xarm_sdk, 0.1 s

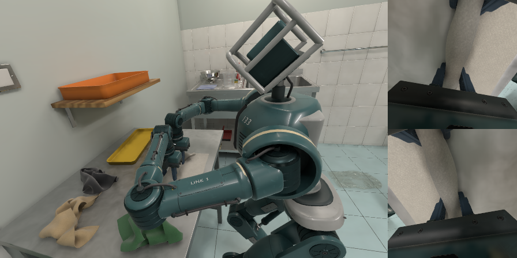R 427 -48 838, 3 1 -100, 100 -1 3, 30. L 425 69 837, 3 0 -100, -100 1 -3, 30. Base. Camera 121 606 1330, 28 -86 -42, -96 -26 -10
right.set_servo_cartesian([427.2, -48.3, 837.5, 178.1, -0.4, 89.4])
right.set_gripper_position(231)
left.set_servo_cartesian([424.6, 68.8, 836.9, -178.2, 0.2, -90.5])
left.set_gripper_position(234)
base.move(0.0, 0.0, 0.0)

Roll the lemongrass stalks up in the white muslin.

right.set_servo_cartesian([427.6, -48.3, 839.5, 175.1, -0.2, 88.9])
right.set_gripper_position(220)
left.set_servo_cartesian([424.9, 68.7, 838.9, -175.2, 0.0, -90.5])
left.set_gripper_position(213)
base.move(0.1, 0.1, 0.0)
